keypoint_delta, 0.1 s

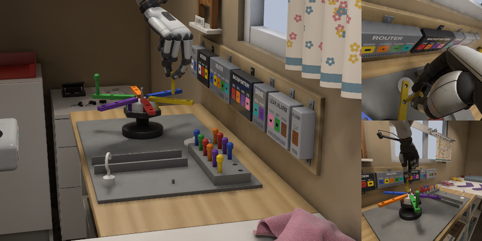R -23 368 1794, -5 100 -1, 81 4 -59, 8, tips 22 51 177, 34 79 178, 9 80 179, -14 61 80, -31 59 73. Base. Camera 583, 0 28 96, 100 0 0

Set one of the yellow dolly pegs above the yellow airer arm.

R499511500507500494495500503t499509498i499497499m500494498r499501500l501499501
